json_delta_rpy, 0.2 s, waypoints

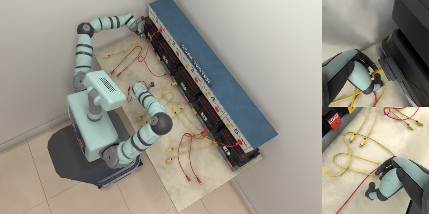R 434 26 101, 35 54 -77, 0 -82 -57, 12, tips 14 22 90, 14 57 91, 5 36 62. L 620 505 53, 39 -52 -76, 3 -82 57, 2, tips 13 -27 91, 15 -46 93, 6 -37 53. Base. Camera 207 -456 1265, 20 32 -93, 87 -49 2

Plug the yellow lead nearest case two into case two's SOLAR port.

{"right": {"position": {"x": 21.4, "y": -23.3, "z": 0.0}, "rotation": {"roll": -0.9, "pitch": -4.3, "yaw": 11.0}, "grip": 0.17, "thumb": {"thumb_x": 0.0, "thumb_y": -0.1, "thumb_z": 0.0}, "index": {"index_x": -0.1, "index_y": -0.1, "index_z": 0.0}, "middle": {"middle_x": 0.0, "middle_y": 0.0, "middle_z": 0.1}}, "left": {"position": {"x": -1.0, "y": -1.7, "z": 0.0}, "rotation": {"roll": -0.1, "pitch": 0.2, "yaw": -0.9}, "grip": 0.05, "thumb": {"thumb_x": 0.0, "thumb_y": 2.0, "thumb_z": 0.0}, "index": {"index_x": 0.0, "index_y": -0.5, "index_z": 0.1}, "middle": {"middle_x": 0.0, "middle_y": 1.0, "middle_z": 1.2}}}
